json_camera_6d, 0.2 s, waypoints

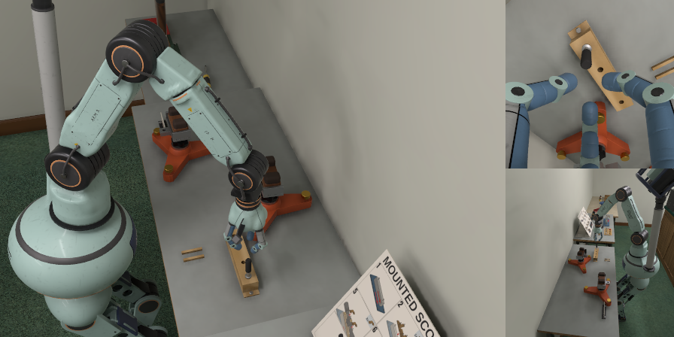R -13 190 1386, -2 74 68, -69 -50 52, 30, tips 0 -23 147, 20 11 147, -20 12 147. Base. Camera 1237, 1 -74 -67
{"arm": {"position": [-0.013, 0.190, 1.386], "rotation": [-0.721, 0.461, -0.517, -0.693, -0.496, 0.524], "gripper": 0.030, "thumb": [0.000, -0.023, 0.147], "index": [0.020, 0.011, 0.147], "middle": [-0.020, 0.012, 0.147]}, "base": [0.000, 0.000, 0.000]}

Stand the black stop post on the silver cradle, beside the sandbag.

{"arm": {"position": [-0.009, 0.210, 1.396], "rotation": [-0.724, 0.458, -0.517, -0.690, -0.492, 0.531], "gripper": 0.030, "thumb": [0.000, -0.023, 0.146], "index": [0.020, 0.012, 0.147], "middle": [-0.020, 0.012, 0.147]}, "base": [0.000, 0.000, 0.000]}
